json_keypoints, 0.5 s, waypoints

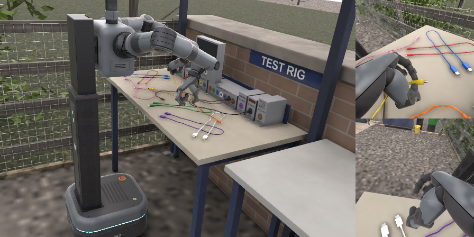R 280 -439 991, 4 -47 -88, -97 18 -14, 18, tips 17 22 108, 26 70 109, 6 44 75, -13 40 67. L 543 207 935, 27 39 -88, 92 -36 12, 0, tips 17 -34 108, 25 -55 109, 6 -45 63, -14 -43 57. Base. Camera -473 -1673 1568, 45 79 -41, 88 -47 7
{"right": {"points": [275.3, -382.8, 1096.9, 298.5, -442.7, 993.7, 261.1, -435.6, 988.3], "thumb": [17.1, 21.9, 107.5], "index": [26.1, 70.2, 108.6], "middle": [5.6, 43.5, 75.3], "ring": [-13.1, 40.0, 66.7]}, "left": {"points": [510.5, 160.2, 1040.3, 552.3, 203.7, 936.1, 533.9, 211.0, 933.7], "thumb": [16.7, -33.5, 107.6], "index": [24.6, -54.8, 109.0], "middle": [5.6, -45.2, 63.1], "ring": [-13.5, -42.5, 56.6]}, "base": [0.0, 0.0, 0.000]}

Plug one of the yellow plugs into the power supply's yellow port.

{"right": {"points": [275.4, -382.8, 1096.9, 298.6, -442.7, 993.7, 261.1, -435.6, 988.3], "thumb": [17.1, 21.8, 108.3], "index": [26.4, 70.2, 108.6], "middle": [5.6, 43.5, 75.4], "ring": [-13.0, 40.0, 66.6]}, "left": {"points": [550.9, 180.7, 1021.6, 607.7, 201.9, 917.5, 595.1, 218.1, 916.0], "thumb": [18.8, -45.0, 102.0], "index": [23.6, -44.3, 102.5], "middle": [5.6, -45.2, 63.0], "ring": [-13.4, -42.6, 56.5]}, "base": [0.2, 0.0, 0.000]}
